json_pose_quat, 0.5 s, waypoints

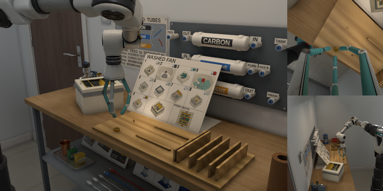R 301 -419 87, 1 0 -100, -24 -97 0, 34, tips 0 -24 200, 20 12 200, -20 12 200. Base. Camera -600 -951 513, 86 39 -32, 41 -91 -1
{"arm": {"position": [0.301, -0.419, 0.087], "rotation": [0.001, -0.992, 0.123, -0.004], "gripper": 0.034, "thumb": [0.000, -0.024, 0.200], "index": [0.020, 0.012, 0.200], "middle": [-0.020, 0.012, 0.200]}, "base": [0.000, 0.000, 0.000]}

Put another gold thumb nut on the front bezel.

{"arm": {"position": [0.286, -0.428, 0.024], "rotation": [-0.001, -0.997, 0.071, 0.000], "gripper": 0.035, "index": [0.021, 0.012, 0.200], "middle": [-0.021, 0.012, 0.200]}}
